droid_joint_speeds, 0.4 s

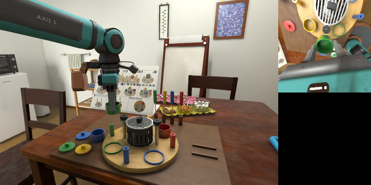R joints 18 -14 117 1 77 -137, 485 -136 164, 1 1 -100, -88 -48 -1, 55. Camera 36 -459 359, 87 41 -27, 42 -91 -3

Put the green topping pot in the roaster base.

[0.23, -0.08, 0.34, 0.01, -0.25, -0.49, 0.56]
